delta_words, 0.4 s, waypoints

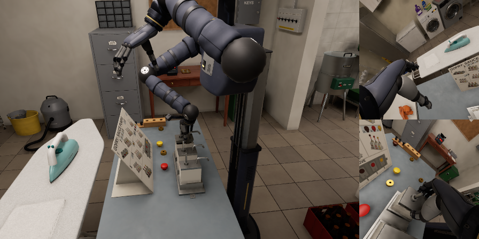R 11 656 1069, -1 100 2, -14 -2 99, 52, tips 15 13 124, 21 80 126, 4 80 125, -12 80 121, -27 75 109. L -135 196 730, 0 100 0, 97 0 26, 96, tips 15 12 123, 21 -106 124, 4 -106 125, -13 -107 122, -28 -104 102. Base. Camera 807, -1 46 89, 100 2 0

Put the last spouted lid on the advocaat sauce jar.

R down 4 close 15t501529494i500484498m501490498r500496499l500500500 L right 0
